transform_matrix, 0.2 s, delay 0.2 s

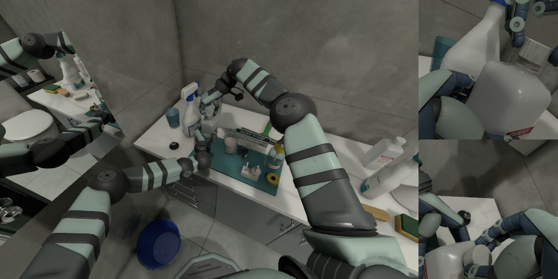R 642 -125 183, 0 0 -100, 11 99 0, 22, tips 13 20 104, 20 54 106, 6 56 105, -9 36 47. L 642 -124 93, 64 -72 -27, -75 -66 -3, 58, tips 15 -5 104, 18 -76 105, 4 -75 105, -10 -75 102. Base. Head -12 48. Camera 132 -17 606, 65 -14 -75, -21 -98 0
right matrix: -0.994 0.111 0.002 0.642 0.111 0.994 0.002 -0.125 -0.002 0.002 -1.000 0.183; gripper: 0.022; thumb: 0.013 0.020 0.104; index: 0.020 0.054 0.106; middle: 0.006 0.056 0.105; ring: -0.009 0.036 0.047
left matrix: 0.159 -0.750 0.642 0.642 -0.219 -0.661 -0.718 -0.124 0.963 -0.027 -0.270 0.093; gripper: 0.058; thumb: 0.015 -0.005 0.104; index: 0.018 -0.076 0.105; middle: 0.004 -0.075 0.105; ring: -0.010 -0.075 0.102
base: 0.000 0.000 0.000
head: -0.208 0.839

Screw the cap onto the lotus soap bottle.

right matrix: -0.982 0.188 0.001 0.642 0.188 0.982 0.002 -0.125 -0.001 0.002 -1.000 0.182; gripper: 0.007; thumb: 0.014 0.038 0.099; index: 0.020 0.047 0.104; middle: 0.005 0.045 0.100
left matrix: 0.164 -0.750 0.640 0.642 -0.223 -0.661 -0.717 -0.124 0.961 -0.025 -0.276 0.090; gripper: 0.044; thumb: 0.012 -0.035 0.099; index: 0.017 -0.059 0.104; middle: 0.003 -0.065 0.104; ring: -0.010 -0.071 0.102
